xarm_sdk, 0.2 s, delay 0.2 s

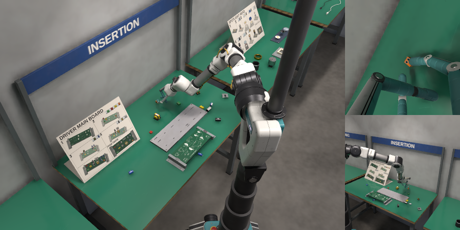R 410 -777 58, 48 -42 -77, -58 50 -64, 49, tips 0 53 154, 17 10 200, -18 10 200. Base. Camera 365 817 1513, -2 -70 -71, -100 3 0
arm.set_servo_cartesian([410.5, -777.3, 58.1, -140.0, -0.1, -131.2])
arm.set_gripper_position(240)
arm.move_thumb(0.0, 53.2, 154.3)
arm.move_index(17.5, 9.8, 199.7)
arm.move_middle(-17.5, 9.8, 199.7)
base.move(0.0, 0.0, 0.0)

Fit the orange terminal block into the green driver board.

arm.set_servo_cartesian([409.7, -778.2, 56.2, -139.9, -0.3, -131.3])
arm.move_thumb(0.0, 53.3, 154.2)
arm.move_index(17.4, 9.8, 199.7)
arm.move_middle(-17.4, 9.8, 199.7)
base.move(0.0, -0.1, 0.0)
